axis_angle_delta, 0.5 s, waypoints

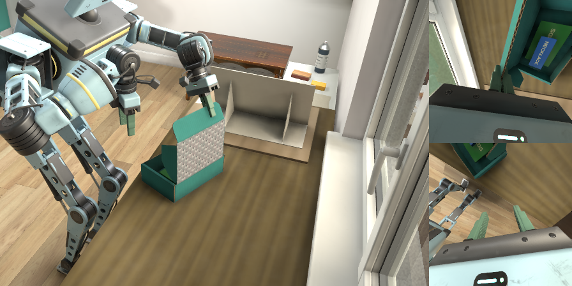R 425 -260 306, 1 1 -100, 79 -61 0, 55. L 586 -7 266, 48 -16 -86, -82 27 -51, 2. Base. Camera 1047 -1182 1002, -29 78 -56, 92 39 7

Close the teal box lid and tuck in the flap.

right position: 5.2 6.1 -1.2; rotation: -0.04 0.05 1.00 7.0; gripper: 6.0
left position: -0.6 0.2 -1.3; rotation: -0.33 -0.94 0.01 22.0; gripper: 0.0
base: 0.0 0.0 0.0
